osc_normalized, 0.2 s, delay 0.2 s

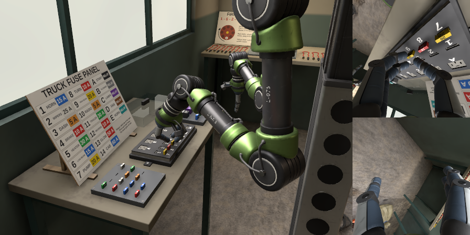R 299 -581 2, 34 -52 -78, 55 -57 61, 126, tips 0 -75 146, 12 74 147, -12 74 147. L 382 38 56, 12 -43 -90, 79 59 -18, 9, tips 0 13 145, 12 -16 146, -12 -11 146. Base. Camera 12 938 572, 33 -85 -41, -93 -36 0

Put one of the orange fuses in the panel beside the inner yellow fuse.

[0.000, 0.000, 0.000, 0.000, 0.000, 0.000, -1.00, 0.000, 0.000, 0.000, 0.000, 0.000, 0.000, 0.000, 0.000, 0.000, 0.027, 0.224, 0.012, 0.011, 0.050, -0.027, 0.87, 0.000, 0.000, 0.000, 0.000, 0.000, 0.000, 0.000, -0.008, -0.002, 0.000, 0.000, 0.000]
